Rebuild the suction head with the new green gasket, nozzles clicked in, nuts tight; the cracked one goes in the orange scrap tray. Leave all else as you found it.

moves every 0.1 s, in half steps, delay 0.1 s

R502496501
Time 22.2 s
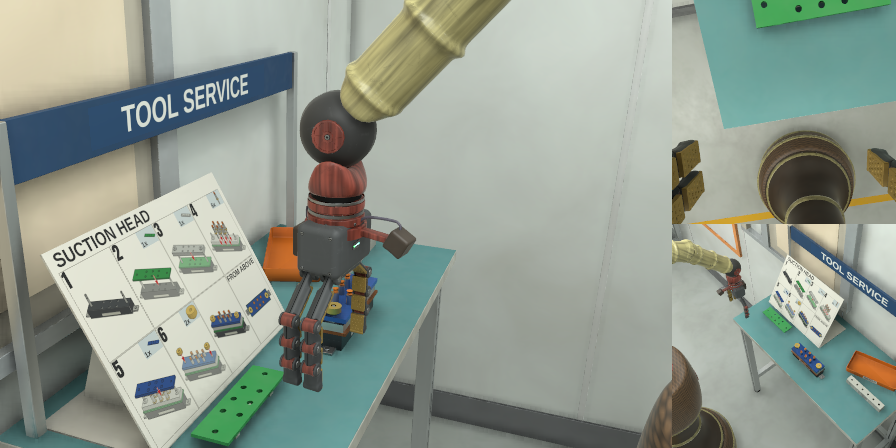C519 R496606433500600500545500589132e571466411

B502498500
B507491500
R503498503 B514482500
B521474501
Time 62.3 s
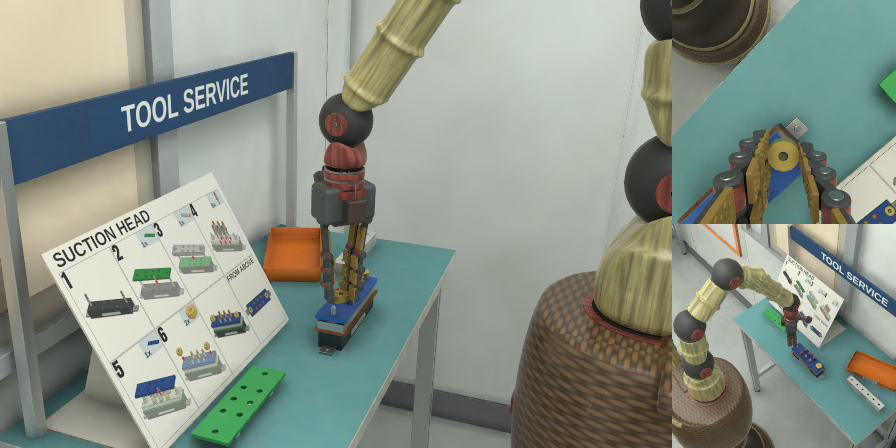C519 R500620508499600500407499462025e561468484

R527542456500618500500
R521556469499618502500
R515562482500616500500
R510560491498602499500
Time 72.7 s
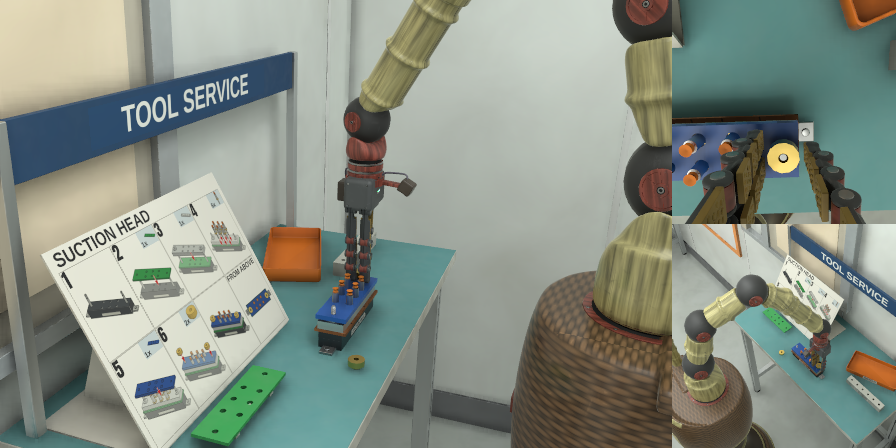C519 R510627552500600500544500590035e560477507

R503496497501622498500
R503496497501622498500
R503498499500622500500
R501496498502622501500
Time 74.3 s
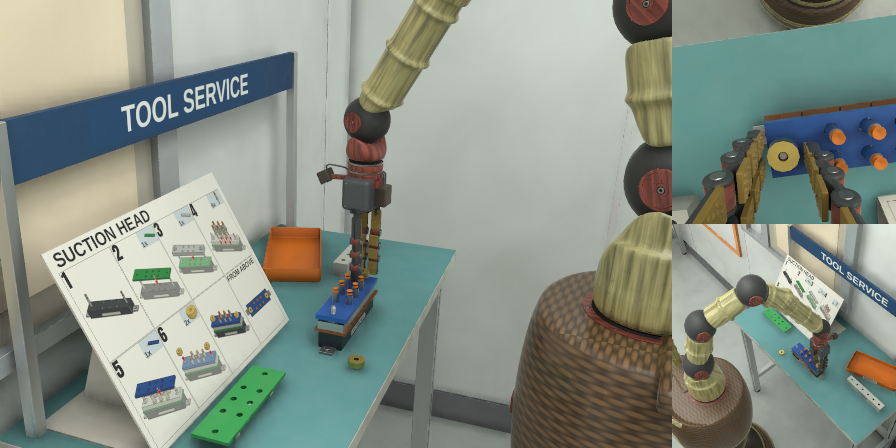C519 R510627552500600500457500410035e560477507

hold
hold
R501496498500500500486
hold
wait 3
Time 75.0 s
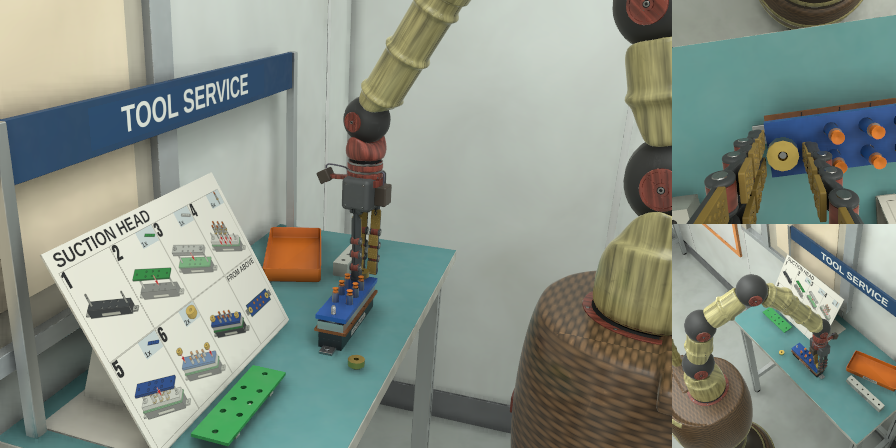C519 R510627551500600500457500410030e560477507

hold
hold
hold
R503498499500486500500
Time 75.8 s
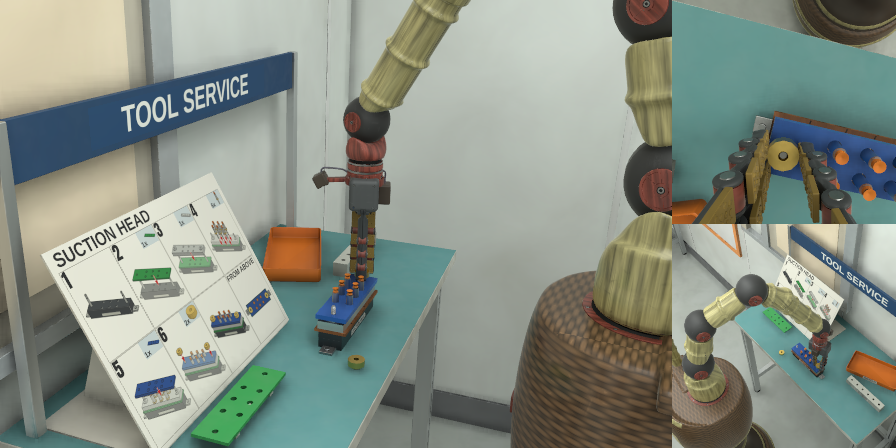C519 R510627551500600500504500400025e560477507

R503498499499376502500
R503498499499376502500
R502498501500376500500
R502498501500376500500
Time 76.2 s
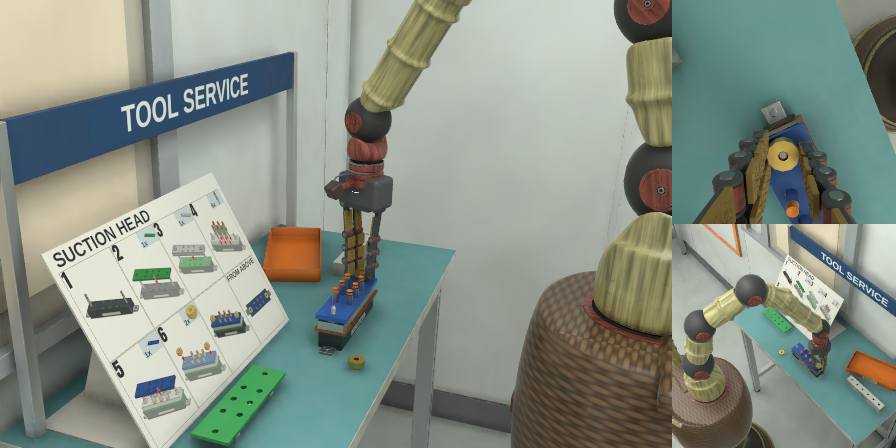C519 R510627551500600500580500440025e561477507

R502498501500376500500
R502498501500376500500
R502498501500376500500
R499498502498378499500
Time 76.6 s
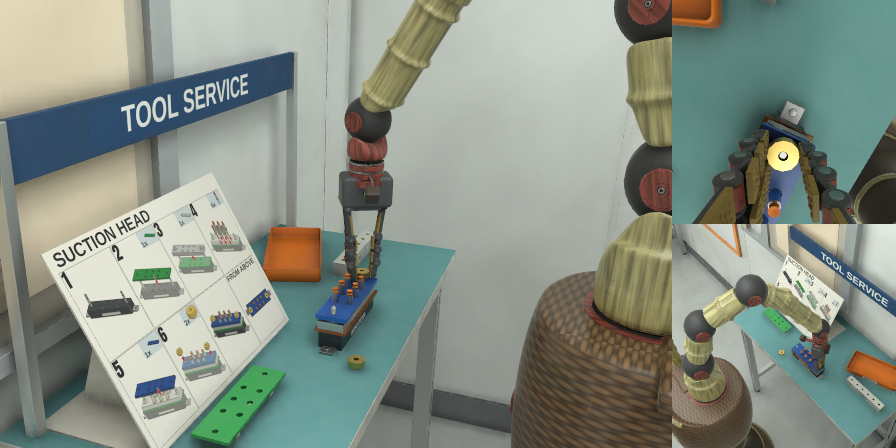C519 R511627551500600500597500525025e561477507

R499498502498378499500
R499498502499376502500
R500498500499376502500
R498498499499376502500
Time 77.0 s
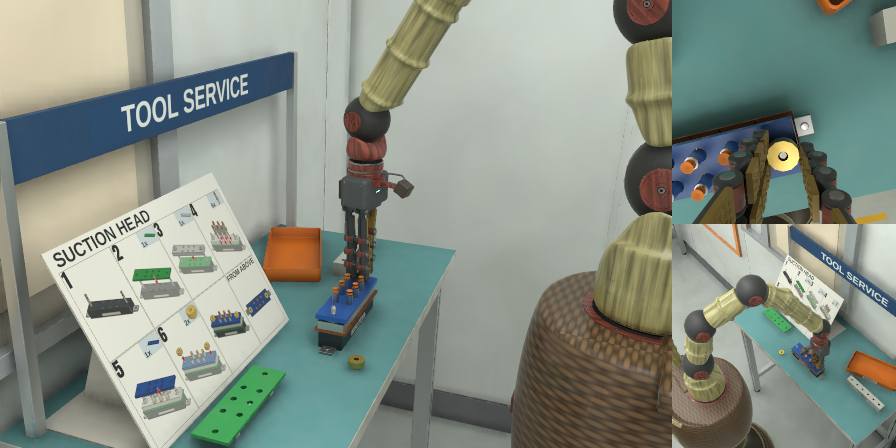C519 R511627552500600500542500591025e560477507

R498498499499376502500
R498498499499376502500
R498496499499376502500
R499496497499376502500
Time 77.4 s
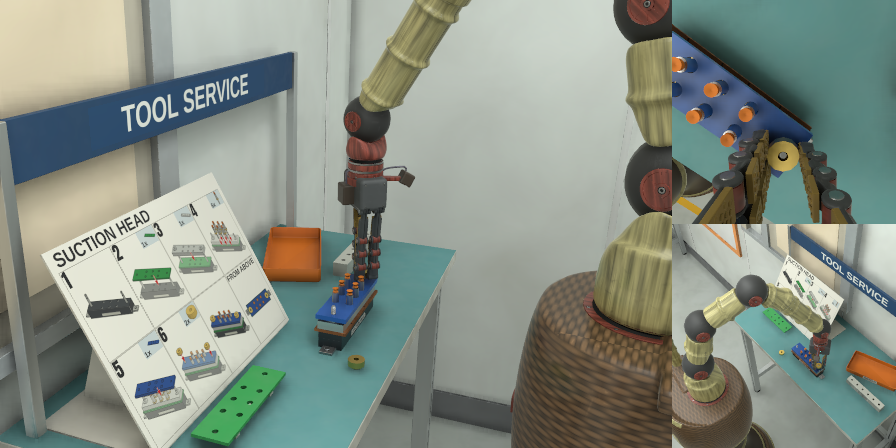C519 R511627552500600500457500590025e560477507

R499496497499376502500
R499496497499376502500
R499496497499378502500
R499496496499378502500
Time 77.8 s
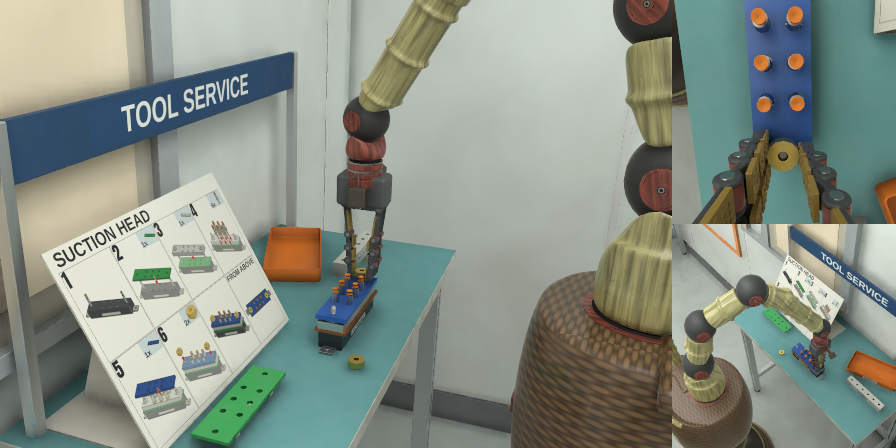C519 R510627552500600500403501523025e560477507

R499496496499376502500
R501496496499390502500
R501498496499434502500
hold
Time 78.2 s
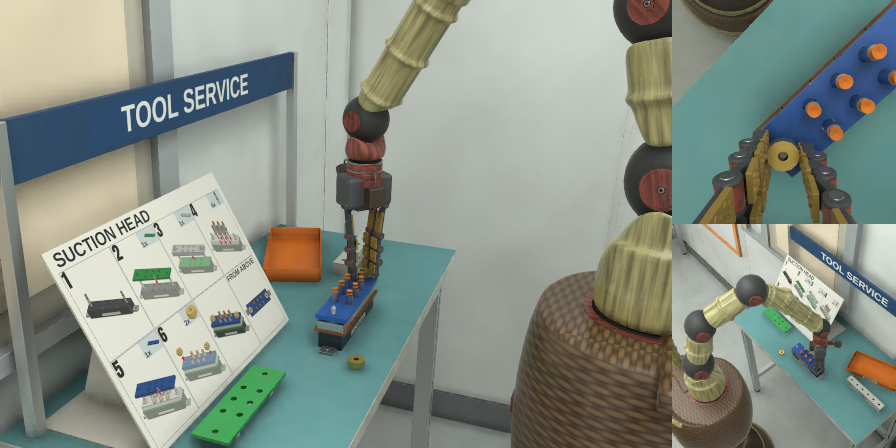C519 R510627552500600500416500446025e560477507

hold
R501498498500502500510
hold
hold
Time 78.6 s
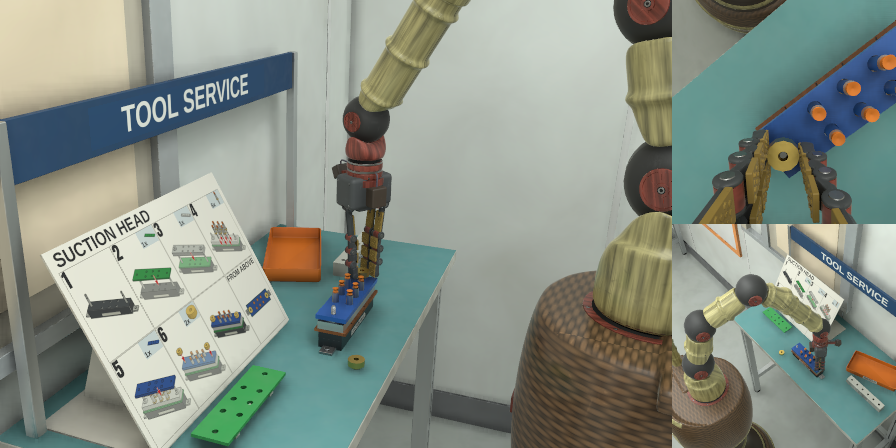C519 R510627552501600500418501443025e560477507

hold
hold
hold
R503496499
R503496499500534500500
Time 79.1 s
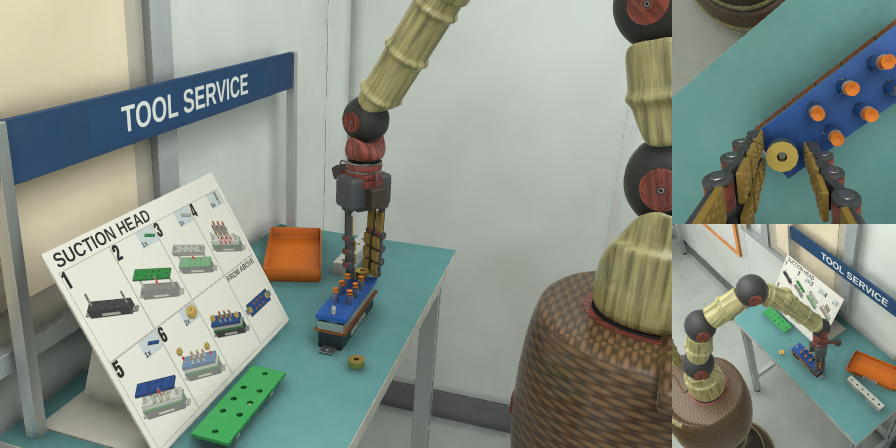C519 R510627552500600500418500443035e560477507

R503496499500584500500
R500496500500616500500
R500496500502624501500
R502498501502624501500
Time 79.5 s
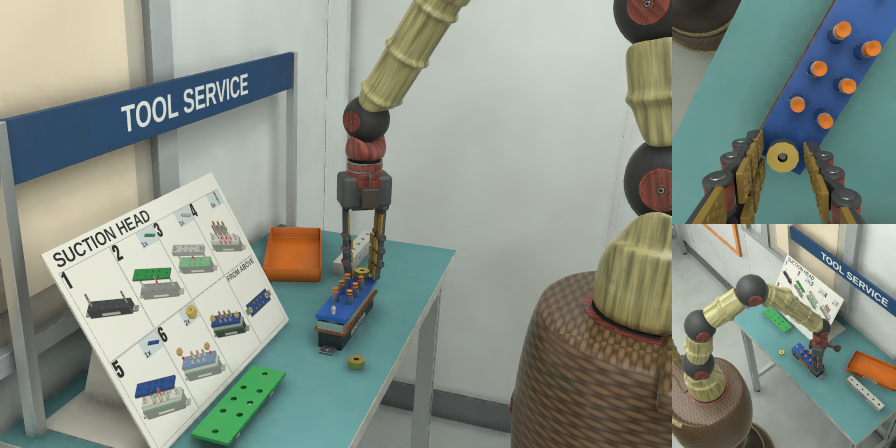C519 R510627552500600500401500489035e560477507

R503498499500624500500
R503496499500624500500
R502496501501624498500
R503496499501624498500
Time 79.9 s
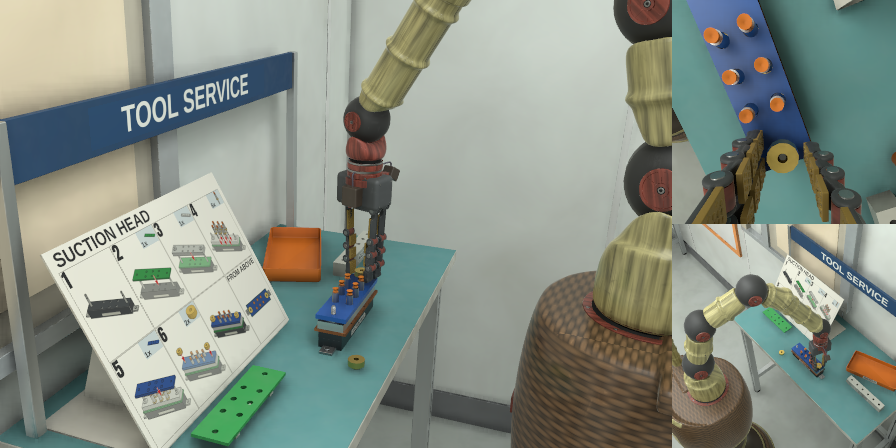C519 R510627552500600500429500570035e560477507

R503498499500624500500
R503498499500624500500
R504498499500624500500
R503496499500626500500
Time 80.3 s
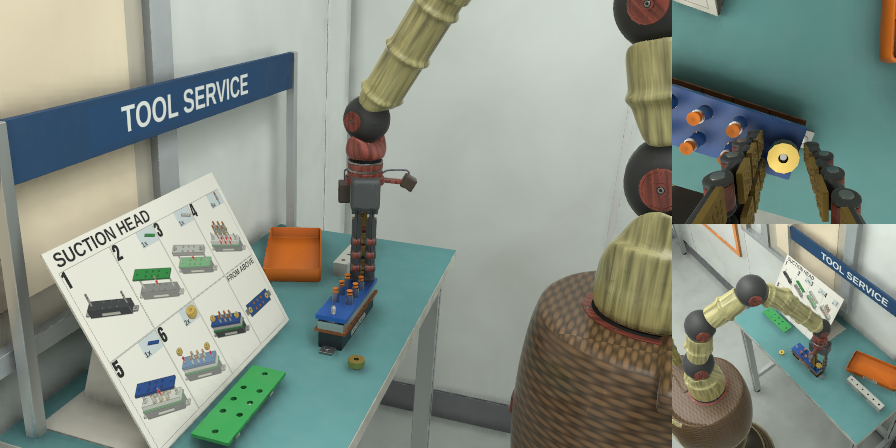C519 R510627552500600500510500600035e560477507

R503496499500626500500
R503496499501624498500
R503498499501624498500
R501498496500624500500
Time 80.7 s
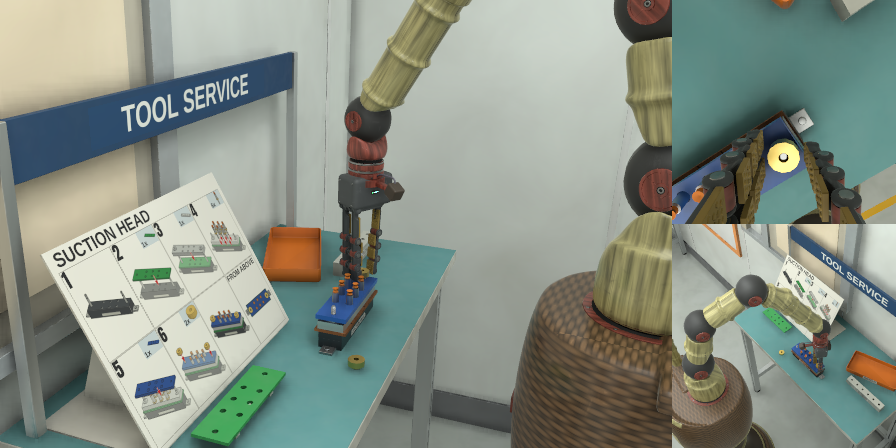C519 R511627552500600500584500554035e561477507

R501496496502624501500
R503496499502624501500
R501496498500624500500
R501498498500624500500
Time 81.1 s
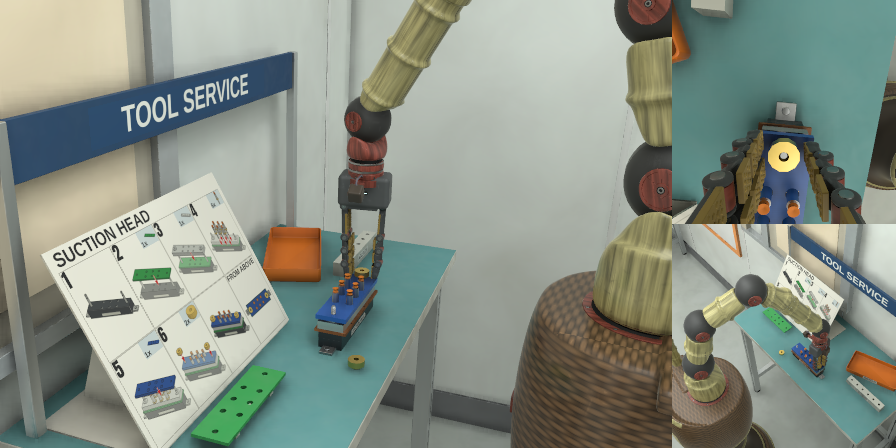C519 R510627552500600500595500469035e561477507

R501498498500624500500
R501498498500624500500
R501496498500624500500
R501496498500590500500
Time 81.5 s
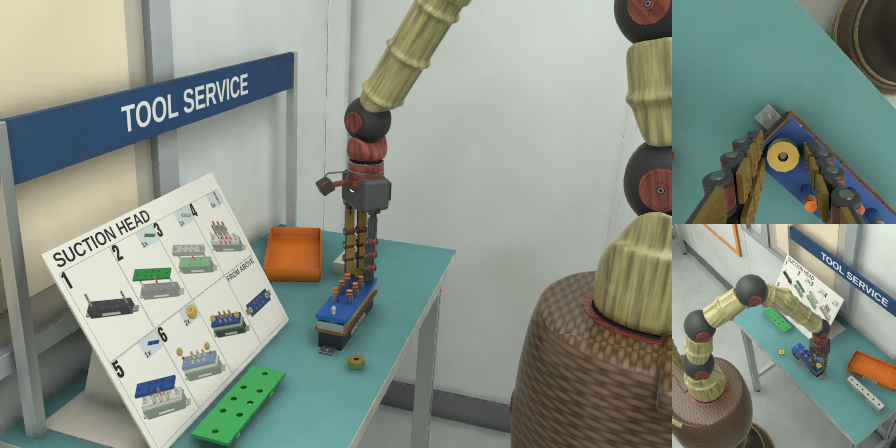C519 R510627551500600500535500406035e561477507

R503496499500542500500
hold
hold
R501498498500498500486
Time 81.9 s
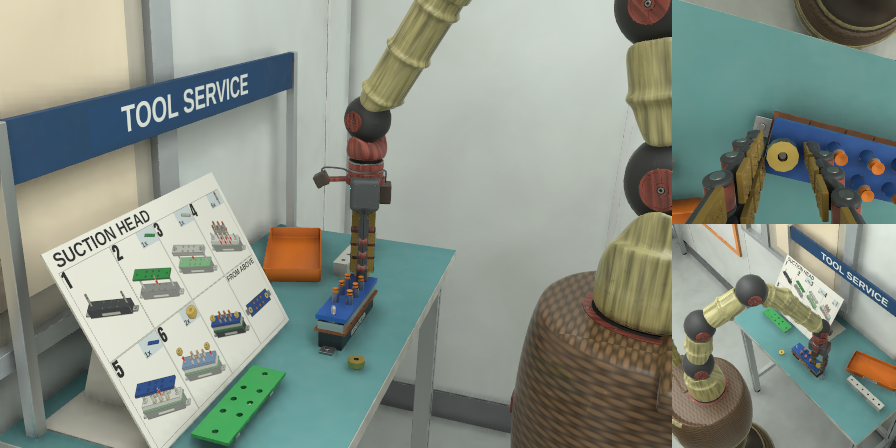C519 R510627551500600500495500400035e561477507

hold
hold
hold
hold
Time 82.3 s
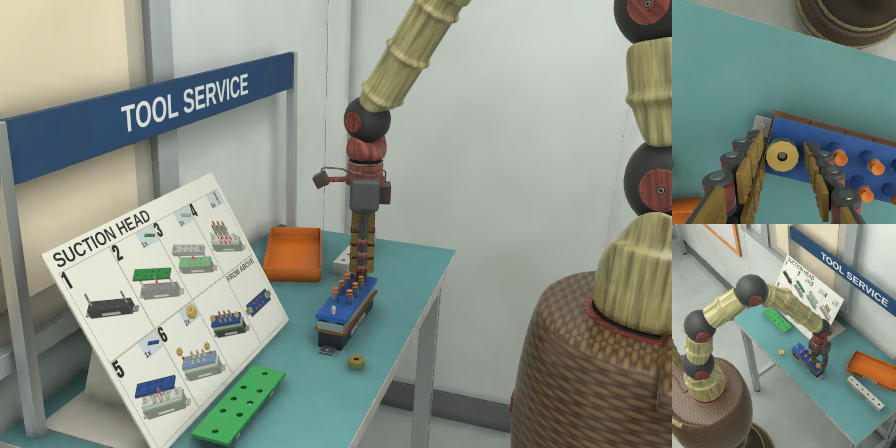C519 R510627551500600500496500400035e560477507

hold
R503496499
hold
R503496499500498500495
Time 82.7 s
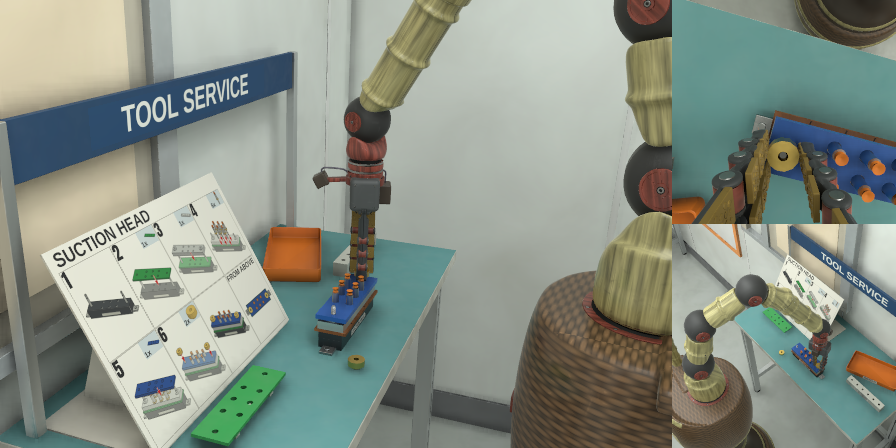C519 R510627551500600500496500400025e561477507

R503496499500466500500
R503496499500418500500
R503496499500386500500
R503496499500378500500
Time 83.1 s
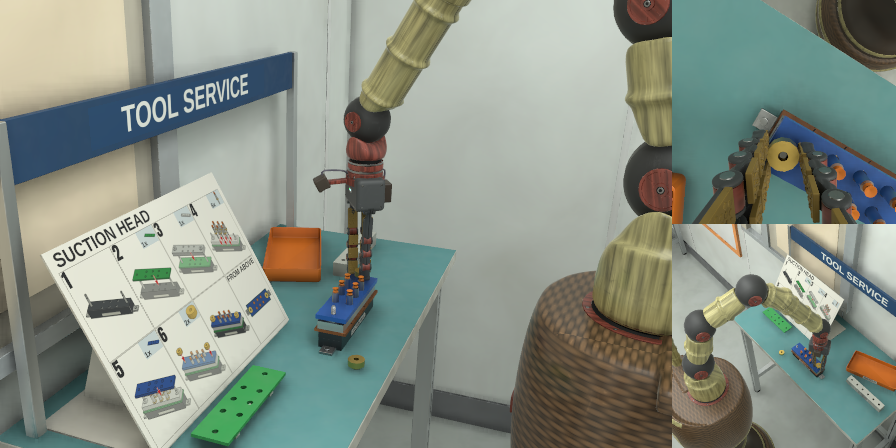C519 R510627551500600500533500406025e561477507

R503496499499376502500
R502496501499376502500
R502496501500376500500
R502496501500376500500
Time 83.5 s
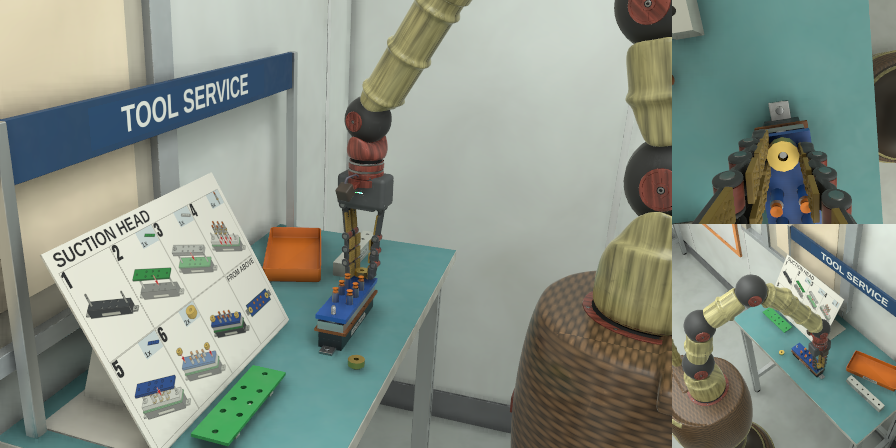C519 R511627551500600499594500466025e561477507

R502496501500378500500
R500496500499378502500
R500496500499376502500
R499496502499376502500
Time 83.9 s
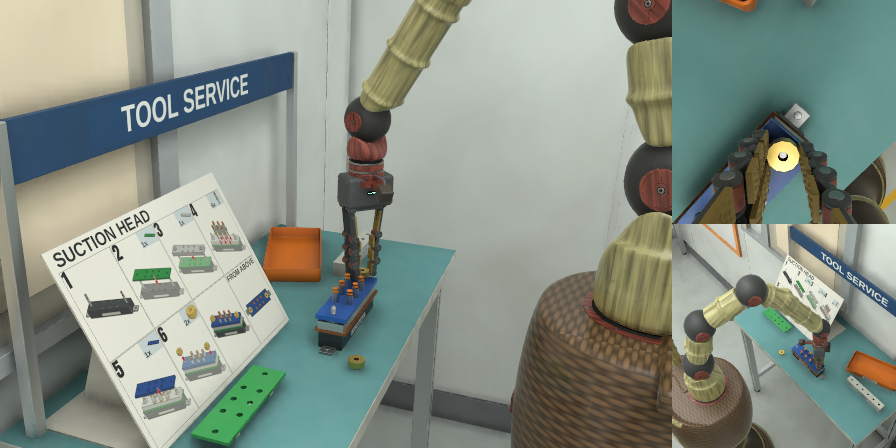C519 R511627552500600500586500551025e561477507

R500496500499376502500
R498496499499376502500
R498496499499376502500
R498496499499378502500
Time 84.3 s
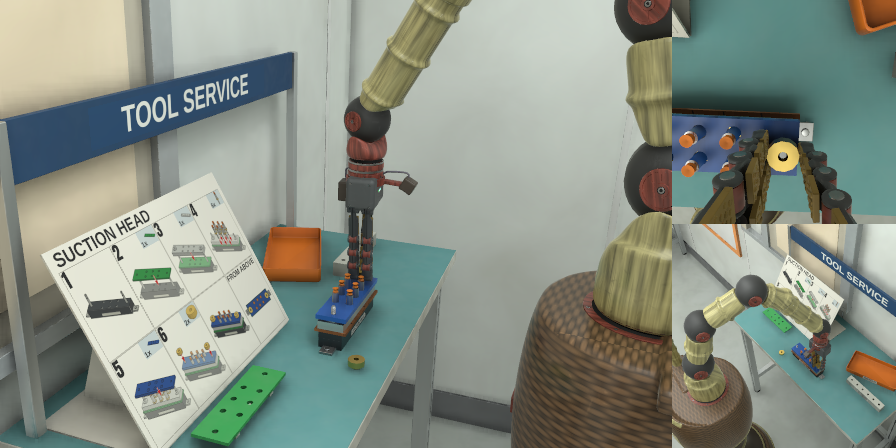C519 R511627552500600500515500599025e561477507

R498496499499378502500
R499496497499376502500
R499496497499376502500
R499496497500376500500
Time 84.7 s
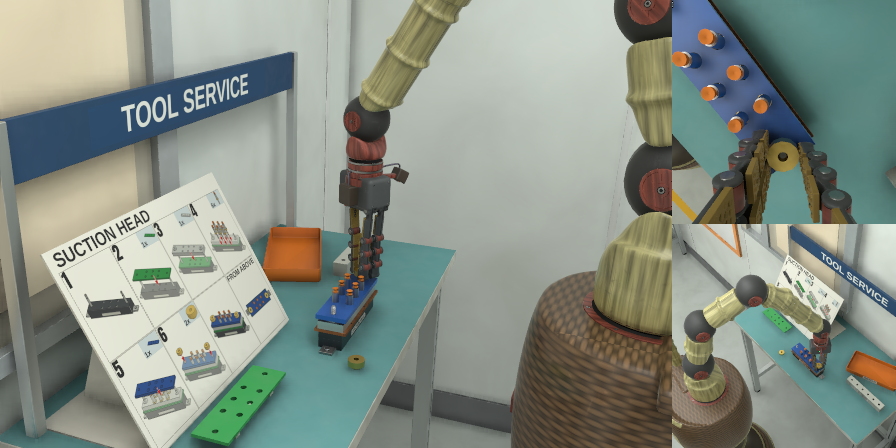C519 R510627552500600500433500574025e560477507

R499496497500376500500
R499496496499376502500
R501496496499378502500
R501496496499378502500
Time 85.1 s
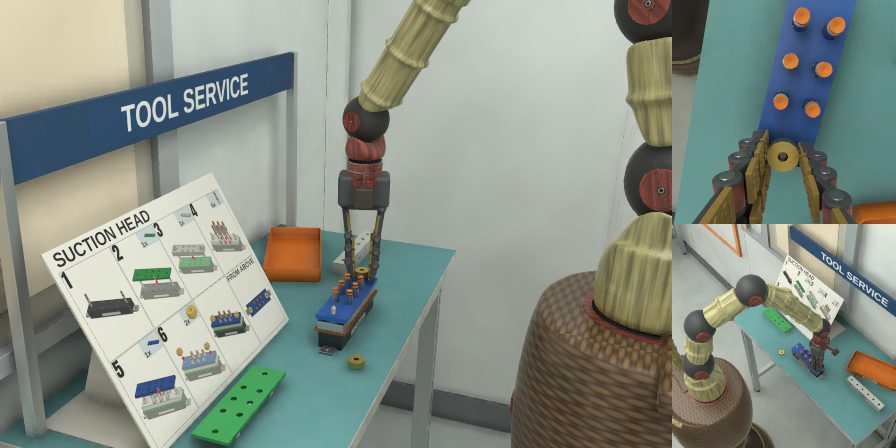C519 R510627552500600500400500495025e560477507

R501496496500412500500
R501496498500460500500
hold
hold
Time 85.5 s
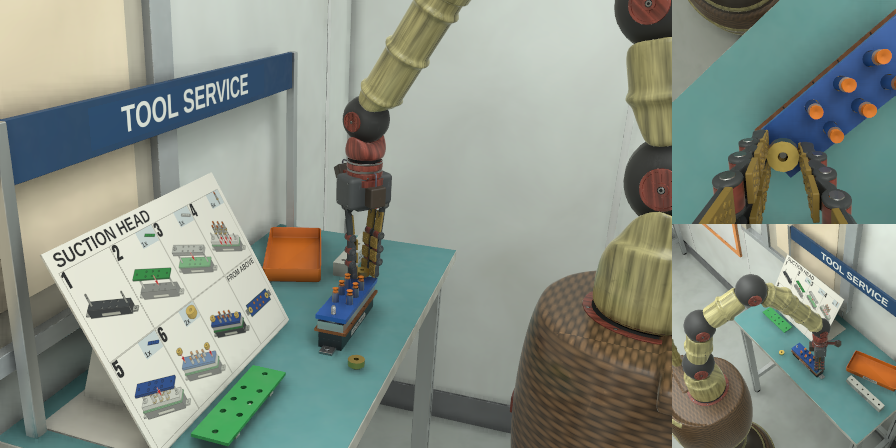C519 R510627552500600501415501447025e560477506

R501496498499500502510
hold
hold
R501496498500500500500
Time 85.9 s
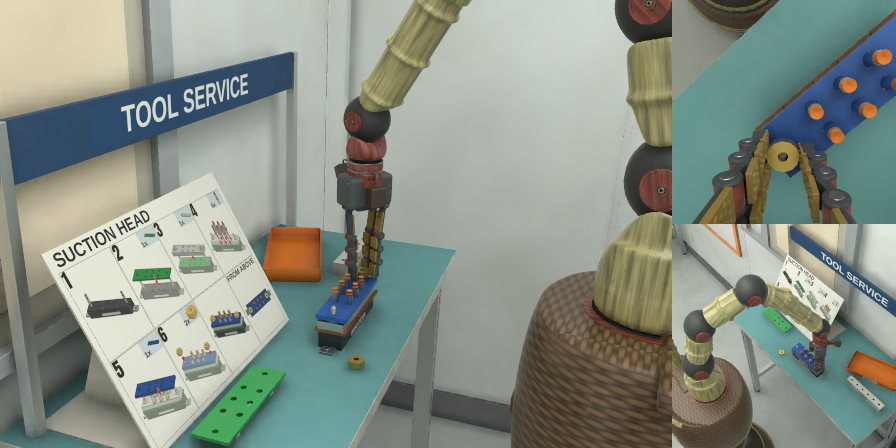C519 R510627552500600500415500447025e561477507

hold
hold
R503498499500502500500
R503496499500536500500
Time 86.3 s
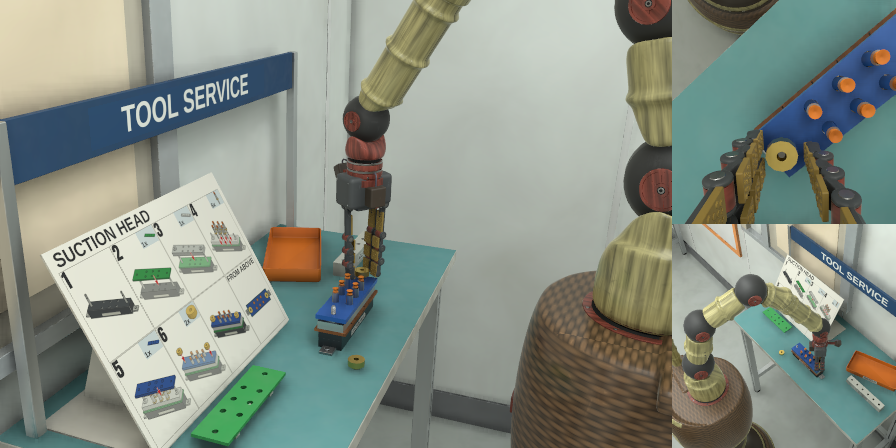C519 R510627551500600500415500447035e561477506

R503496499500584500500
R503496499500614500500
R503498499500622500500
R502498501500624500500
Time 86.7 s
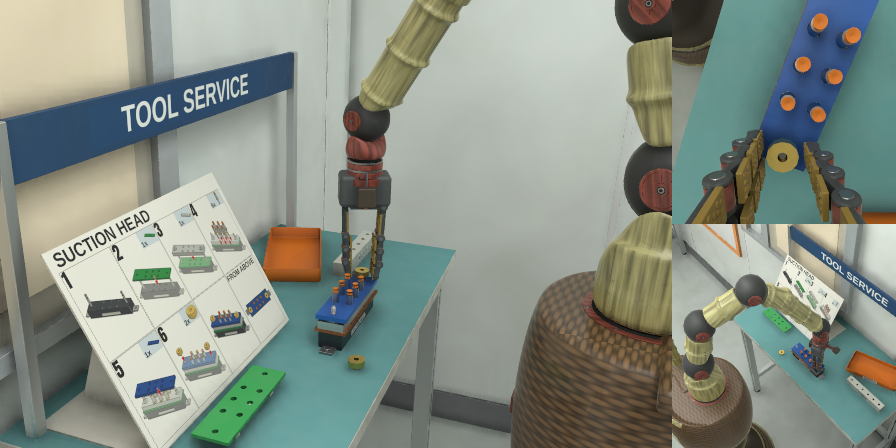C519 R510626551500600500400500505035e561477507

R502498501500624500500
R502496501501624498500
R503496499501624498500
R503496499500626500500
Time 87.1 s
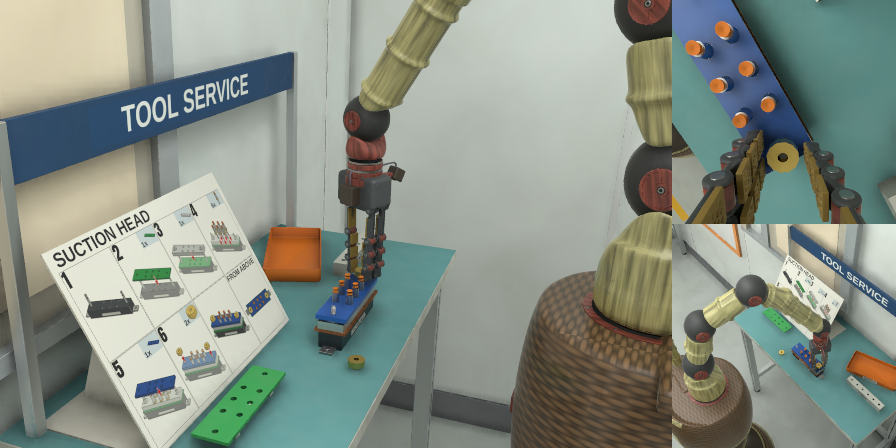C519 R510627552501600500441500581035e561477507

R503498499502626501500
R503496499500624500500
R503496499500624500500
R503496499500624500500
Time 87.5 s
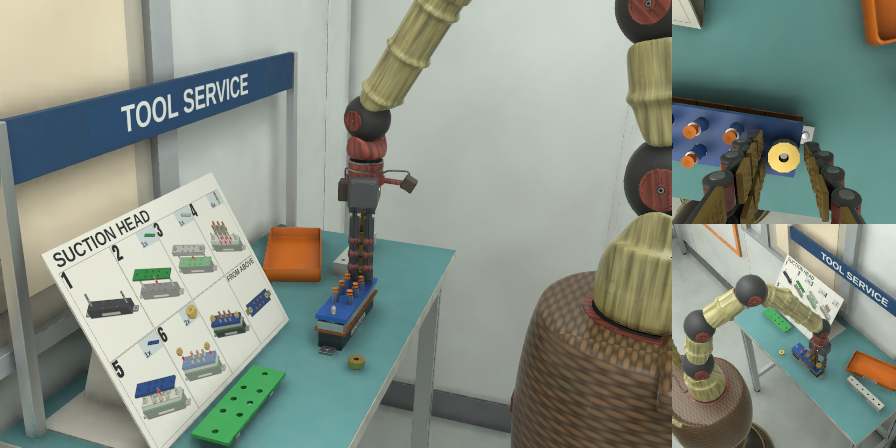C519 R510626552500600500526500597035e561477507

R503498499501624498500
R503498499501624498500
R501498498500624500500
R501496496500624500500
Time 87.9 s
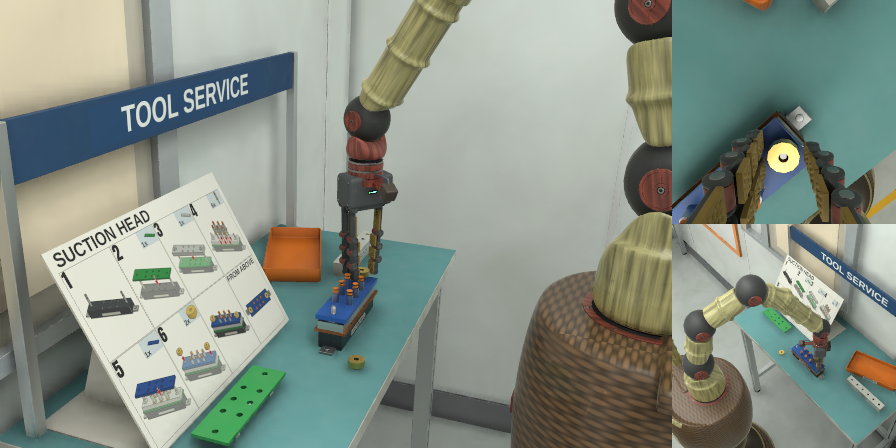C519 R510627552500600500591500541035e561477507

R503496497500624500500
R503496499500624500500
R503498499500626500500
R501498498501626498500
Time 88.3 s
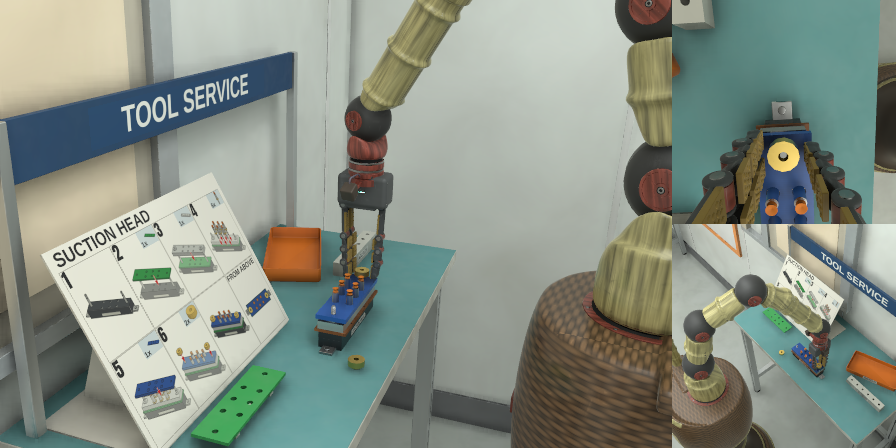C519 R511626551500600500589500454035e561477507

R501498498503624499500
R501496498502624501500
R501496498502622501500
R501496498500590500500
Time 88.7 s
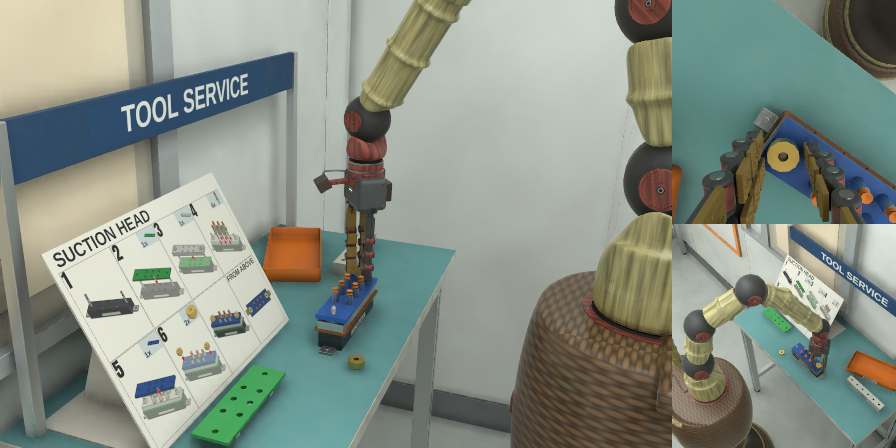C519 R510627551500600500520500402035e561477507

R501498498500542500500
hold
hold
hold
hold
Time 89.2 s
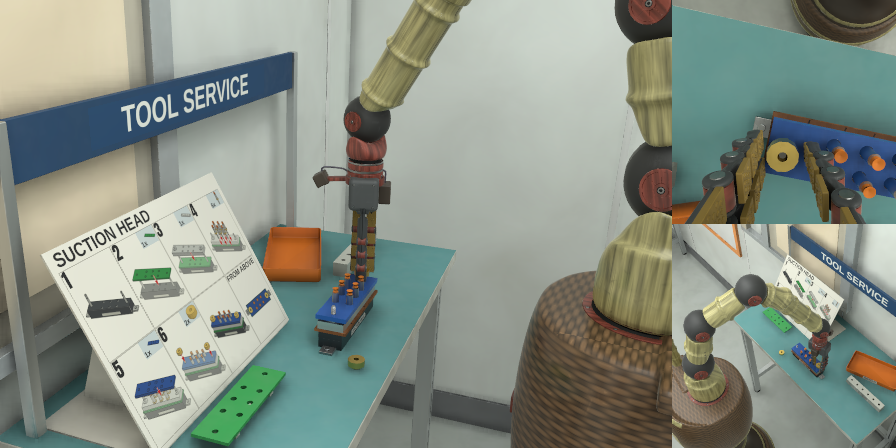C519 R510627551500600500491500400035e561477506

R503496499500500500485
hold
hold
hold
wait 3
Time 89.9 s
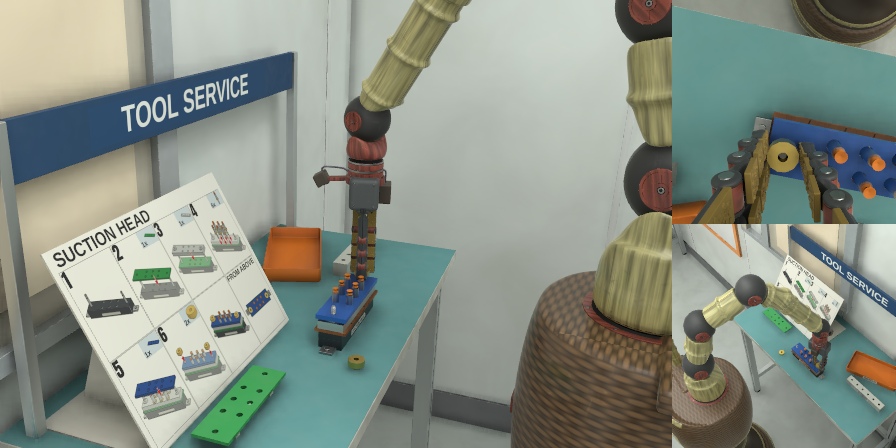C519 R510627551500600500491500400026e561477506

hold
R501496498500486500500
R501496498500444500500
R501496498500406500500
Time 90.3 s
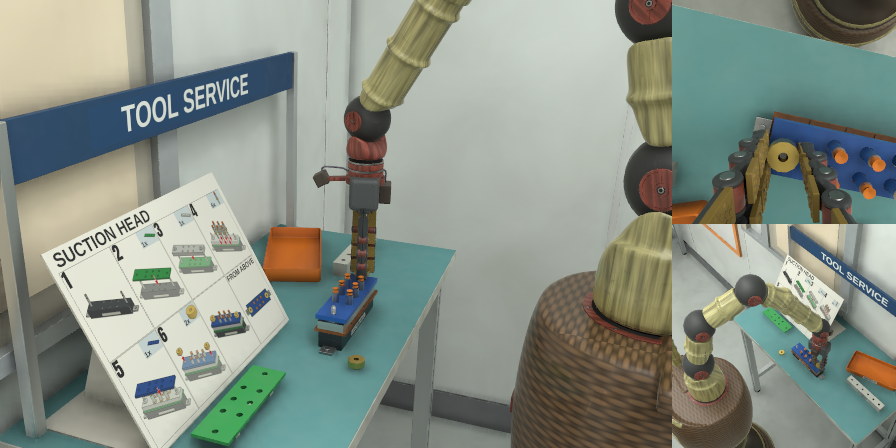C519 R510627551500600500494500400025e561477506

R501496498499388502500
R503496499499384502500
R503496499499384502500
R501496498500384500500
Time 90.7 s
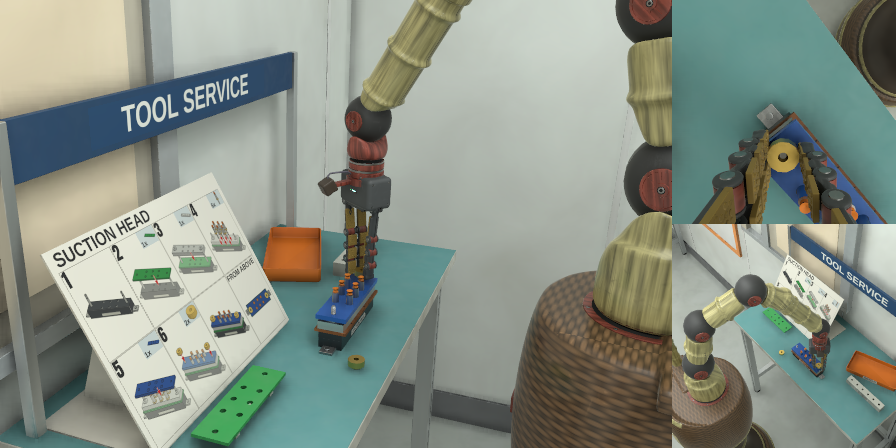C519 R511627551500600500563500422025e561477506

R501496498500384500500
R500496500498384499500
R500496500498384499500
R500496500500384500500
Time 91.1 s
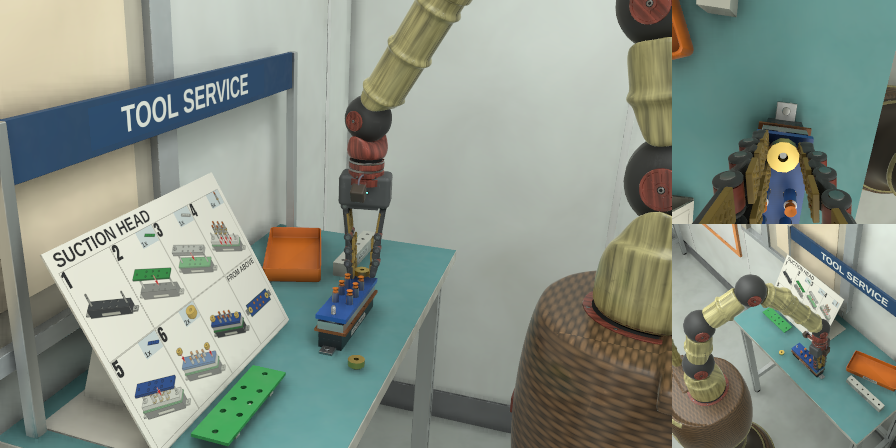C519 R511626552500600500600500494025e561477507

R501496498499384502500
R500496500499384502500
R500496500500384500500
R501496498500384500500
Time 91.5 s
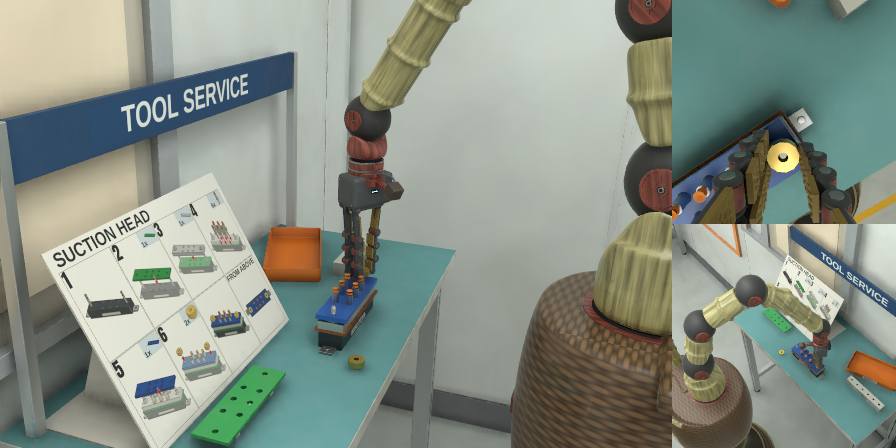C519 R511626552500600500572500570025e561477507

R501496498499384502500
R501496498499384502500
R501496498500384500500
R501496498500384500500
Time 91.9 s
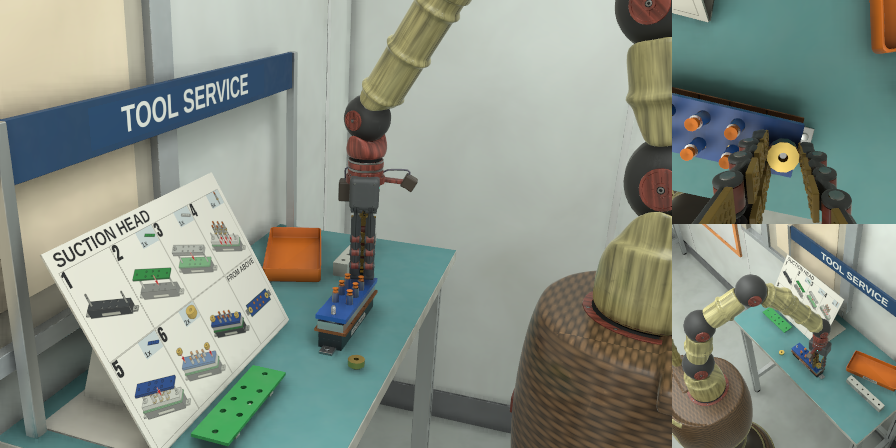C519 R510626552500600500497500600025e561477507

R501496498498384499500
R501496498498382499500
R501496498500382500500
R501496498499384502500
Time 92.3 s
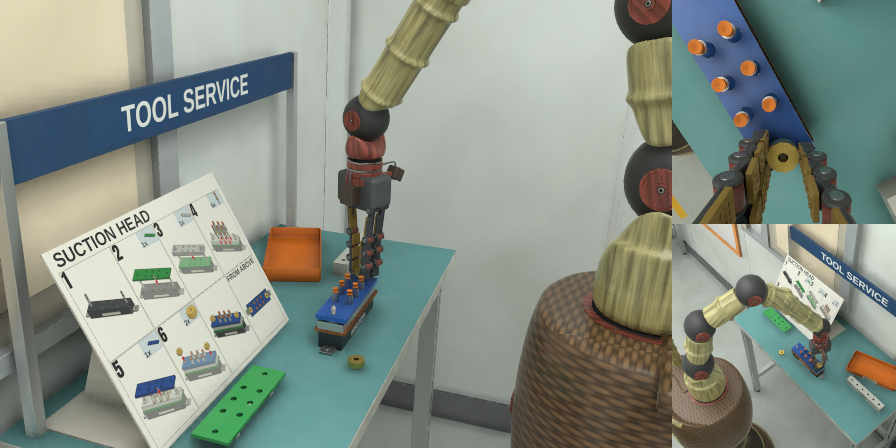C519 R510626552501600500424501565025e560477507

R501496498499384502500
R501496498499384502500
R501496498500384500500
R501496498500398500500
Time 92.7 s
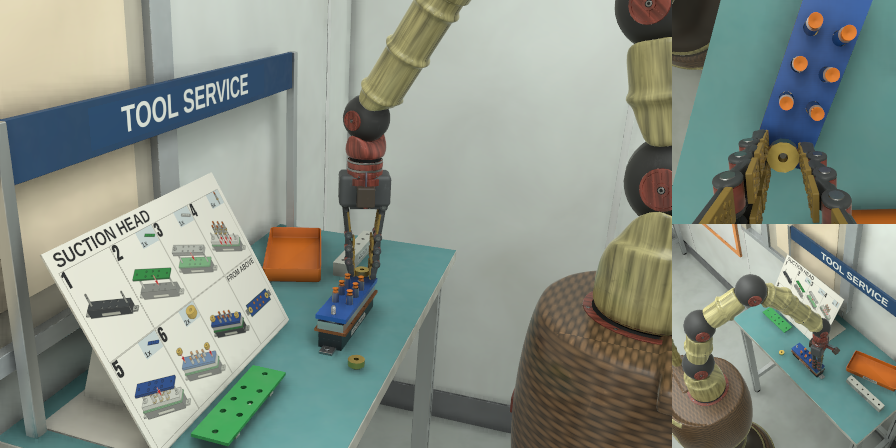C519 R510626552500600500401500487025e561477507

R501496498499440502500
R501496498499478502500
hold
hold
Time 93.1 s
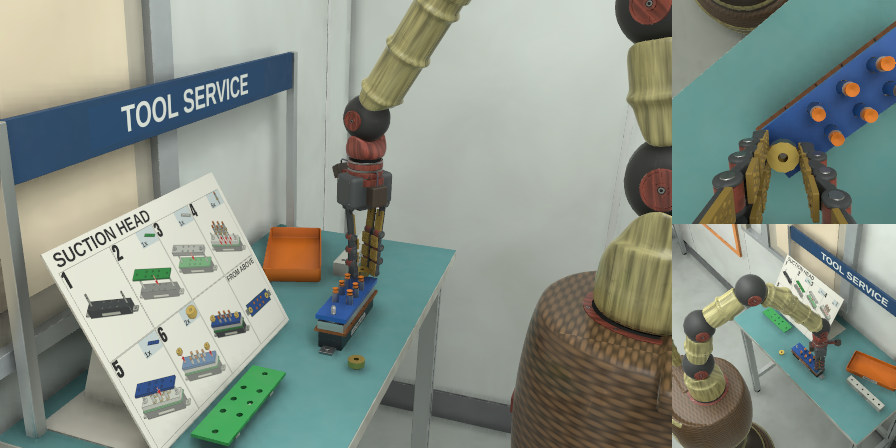C519 R510626551500600500418500443025e561477506

R501496498500502500510
hold
hold
hold
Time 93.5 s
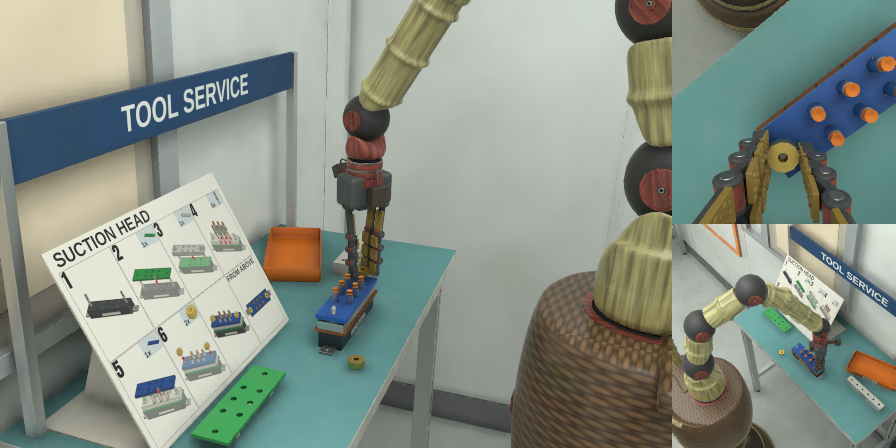C519 R510626551501600500418501443025e561477506

hold
hold
R503498499
hold
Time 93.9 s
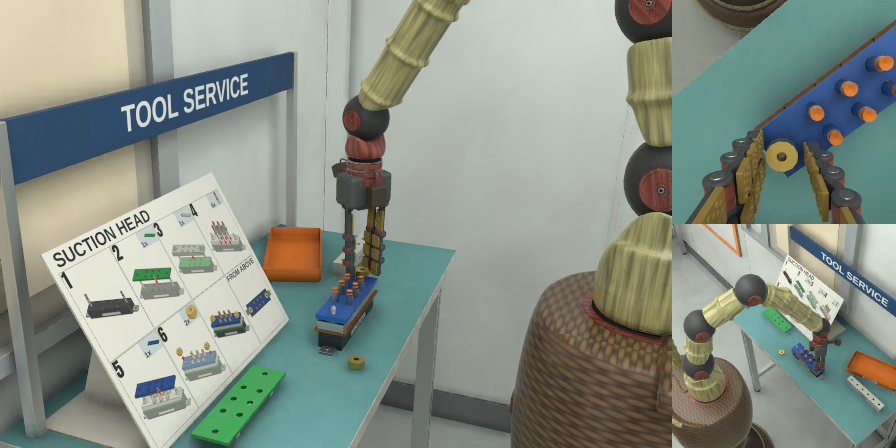C519 R510626551500600500418500443035e561477506

R503498499500514500500
R503498499500558500500
R502496501500602500500
R502496501500622500500
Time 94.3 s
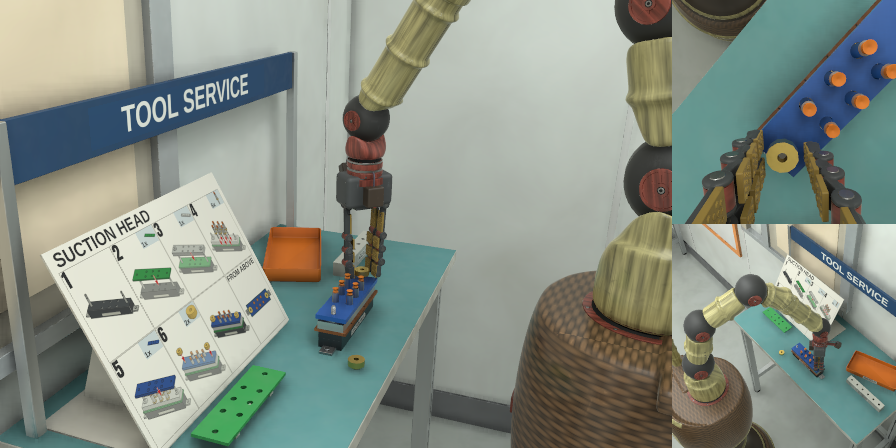C519 R510626551500600500406500467035e561477506

R500496500502624501500
R503498499503624499500
R503498499501624498500
R502498501500624500500
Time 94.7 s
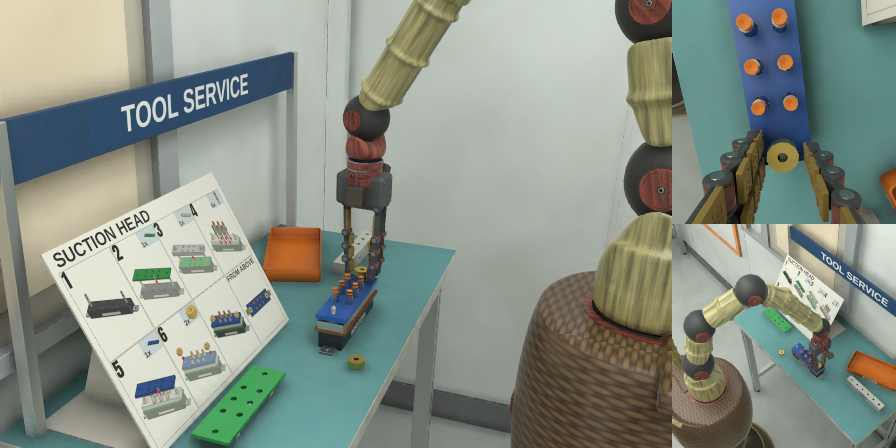C519 R510626552500600500415500553035e561477506

R502496501500624500500
R503496499500624500500
R503496499500624500500
R503496499501624498500
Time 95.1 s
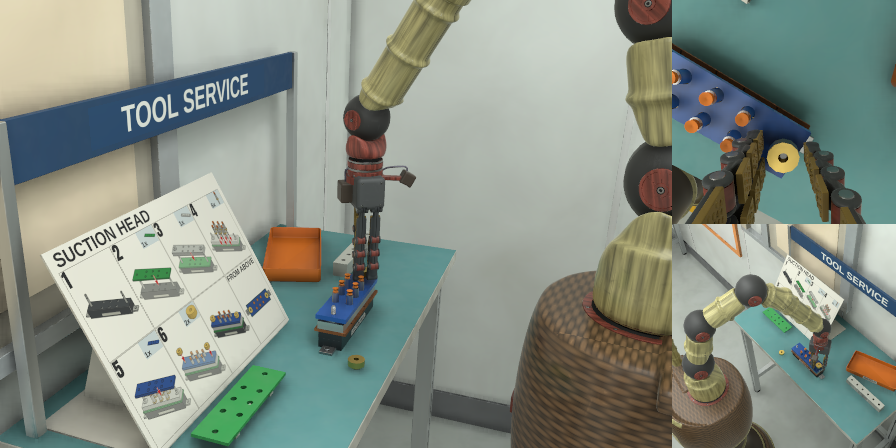C519 R510626552500600500487500599035e561477507

R503496499501626498500
R503498499502626501500
R503498499502624501500
R503496497500624500500
